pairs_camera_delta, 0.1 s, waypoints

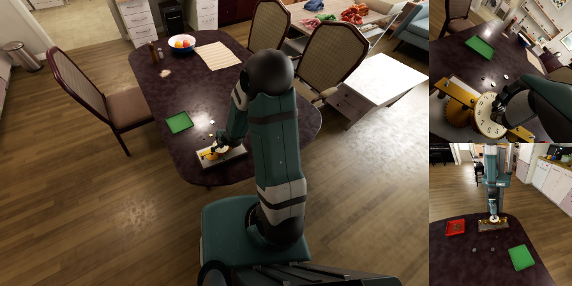R 32 9 893, 0 56 83, -26 -80 54, 6, tips 14 35 124, 24 56 124, 6 56 125. Base. Camera 863, 0 -54 -84

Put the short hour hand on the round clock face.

position x=+0 y=-1 z=-1 rotation rx=-0.1 ry=+0.1 rz=+0.5 grip=+7 thumb thumb_x=+0 thumb_y=-5 thumb_z=+0 index index_x=+0 index_y=+5 index_z=+0 middle middle_x=+0 middle_y=+4 middle_z=+0 | base forward=+0 left=+0 turn_left=-0.1
